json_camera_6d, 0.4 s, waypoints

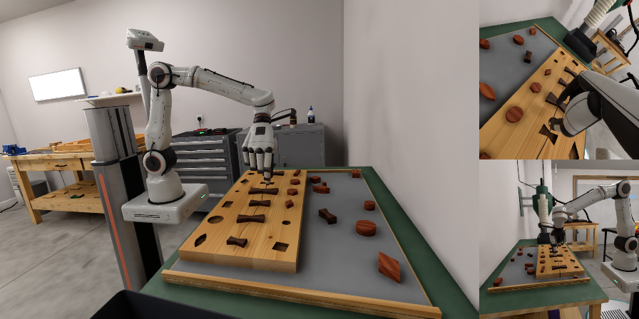R 105 61 868, 12 95 28, -26 30 -92, 22, tips 21 35 177, 22 97 178, 8 62 105, -14 57 94, -30 55 84. Base. Camera 369, -10 -96 -25
{"arm": {"position": [0.105, 0.061, 0.868], "rotation": [0.958, -0.032, -0.285, -0.262, 0.304, -0.916], "gripper": 0.022, "thumb": [0.021, 0.035, 0.177], "index": [0.022, 0.097, 0.178], "middle": [0.008, 0.062, 0.105], "ring": [-0.014, 0.057, 0.094], "little": [-0.030, 0.055, 0.084]}, "base": [0.000, 0.000, 0.000]}

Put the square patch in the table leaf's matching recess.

{"arm": {"position": [0.217, 0.033, 0.913], "rotation": [0.982, -0.138, 0.132, 0.159, 0.214, -0.964], "gripper": 0.023, "thumb": [0.021, 0.035, 0.177], "index": [0.021, 0.097, 0.178], "middle": [0.008, 0.061, 0.105], "ring": [-0.014, 0.057, 0.094], "little": [-0.030, 0.055, 0.084]}, "base": [0.000, 0.000, 0.000]}
